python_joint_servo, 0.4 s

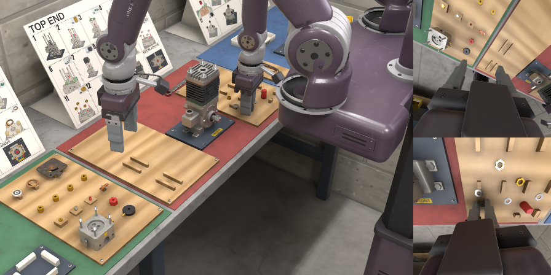R joints -10 53 38 88 -1 0 1, 379 -133 883, 0 0 -100, 18 -98 0, 15. L joints 20 33 30 94 0 23 1, 422 318 1034, 0 0 -100, 34 -94 0, 68. Torso joints 898. Base. Camera -291 1036 1771, 46 -66 -59, -82 -58 2
right.servo_j([-0.173, 0.927, 0.669, 1.538, -0.026, 0.007, 0.020])
right.gripper.move(0.015)
left.servo_j([0.342, 0.580, 0.520, 1.642, 0.000, 0.395, 0.010])
left.gripper.move(0.068)
torso.move(0.898)
base.move(0.000, 0.000, 0.000)

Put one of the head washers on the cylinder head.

right.servo_j([-0.188, 0.741, 0.723, 1.598, -0.012, 0.079, 0.021])
right.gripper.move(0.009)
left.servo_j([0.343, 0.579, 0.521, 1.644, 0.001, 0.393, 0.008])
